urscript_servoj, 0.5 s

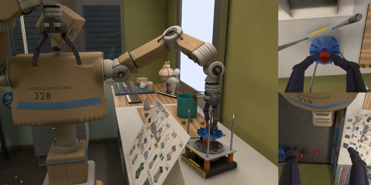R joints 153 -18 -126 47 50 108 -167, 281 46 475, 0 0 -100, 0 100 0, 126, tips 0 -74 146, 0 74 147. L joints -13 123 -10 84 -66 34 91, 280 633 188, 0 1 -100, -100 4 0, 25, tips 0 21 145, 0 -20 146. Torso joints 482. Base. Camera 1141 190 576, -95 16 -26, 17 99 -2
servoj([2.6630, -0.3148, -2.2067, 0.8209, 0.8674, 1.8779, -2.9178]) # right
rq_move(0) # right
set_thumb([0.000, -0.074, 0.146]) # right
set_index([0.000, 0.074, 0.147]) # right
servoj([-0.2354, 2.1435, -0.1822, 1.4658, -1.1436, 0.5893, 1.5860]) # left
rq_move(205) # left
set_thumb([0.000, 0.021, 0.145]) # left
set_index([0.000, -0.020, 0.146]) # left
set_torso([0.482])
set_base([0.000, 0.000, 0.0000])

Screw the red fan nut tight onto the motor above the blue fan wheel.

servoj([2.6628, -0.3149, -2.2075, 0.8212, 0.8682, 1.8770, -2.9176]) # right
servoj([-0.2511, 2.2664, -0.3645, 1.5298, -0.8757, 0.6813, 0.6745]) # left
rq_move(235) # left
set_thumb([0.000, -0.012, 0.126]) # left
set_index([0.000, 0.027, 0.114]) # left
set_base([0.000, 0.000, -0.0001])
